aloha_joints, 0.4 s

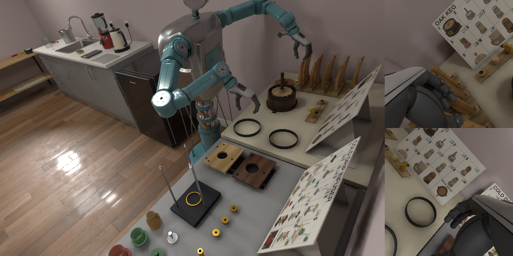R joints 32 65 -34 138 39 -83 57, 412 -271 963, 0 0 -100, 100 0 0, 59, tips 15 10 124, 24 84 125, 6 84 125. L joints 102 57 -106 105 65 -52 48, 547 267 984, -3 0 -100, -98 18 3, 22, tips 15 -28 124, 24 -66 125, 6 -65 125. Torso joints 327. Base. Camera 745 -1104 1575, -51 62 -60, 85 49 -21
[1.785, 0.999, -1.852, 1.825, 1.129, -0.904, 0.839, 0.23, 0.015, -0.028, 0.124, 0.024, -0.066, 0.125, 0.006, -0.065, 0.125, 0.552, 1.128, -0.595, 2.413, 0.673, -1.442, 1.000, 0.62, 0.015, 0.010, 0.124, 0.024, 0.084, 0.125, 0.006, 0.084, 0.125, 0.327, 0.000, 0.000, 0.000]

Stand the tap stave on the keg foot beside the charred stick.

[1.708, 0.999, -1.863, 1.731, 1.121, -0.823, 0.774, 0.23, 0.015, -0.027, 0.124, 0.024, -0.066, 0.125, 0.006, -0.064, 0.125, 0.551, 1.127, -0.596, 2.413, 0.672, -1.442, 1.000, 0.62, 0.015, 0.009, 0.124, 0.024, 0.085, 0.125, 0.006, 0.084, 0.125, 0.327, 0.000, 0.000, 0.000]
